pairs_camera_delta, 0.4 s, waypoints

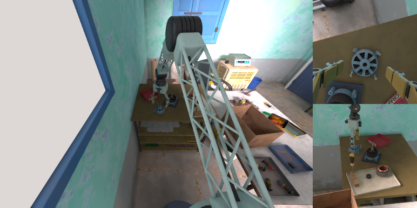R 37 -5 1133, 0 74 67, -92 -27 29, 133. Base. Camera 837, 0 -75 -66

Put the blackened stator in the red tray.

position x=+25 y=-75 z=-34 rotation rx=+2.4 ry=-4.6 rz=-4.7 | base forward=+0 left=+0 turn_left=+0.0
